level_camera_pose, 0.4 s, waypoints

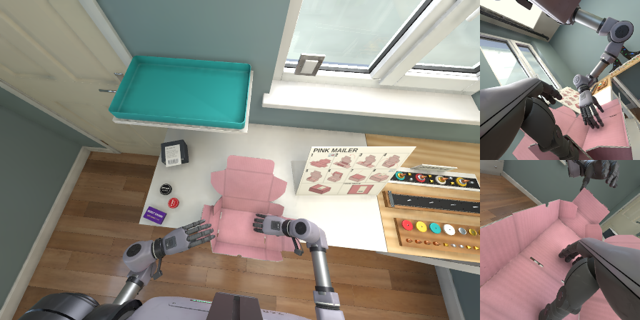R 131 849 -19, -2 100 3, -99 -3 11, 96, tips 16 -10 123, 26 105 124, 5 106 125, -16 106 122, -40 102 103. L -140 702 -45, 70 68 24, -64 74 -22, 91, tips 13 7 124, 25 -99 125, 5 -99 125, -15 -99 122, -38 -94 107. Base. Head 7 69. Camera 1644, 0 93 36, 100 0 0
R533712245498600503401497511096t500500500i500500500m500500500r500500500l500500500 L465675239570568524436574478091t500500500i500500500m500500500r500500500l500500500 B500500500 E500500

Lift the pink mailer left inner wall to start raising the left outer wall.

R533715244499600501401499511096t499502500m500498502l500501500 L481672236570567524436574478089t502497500l500498499
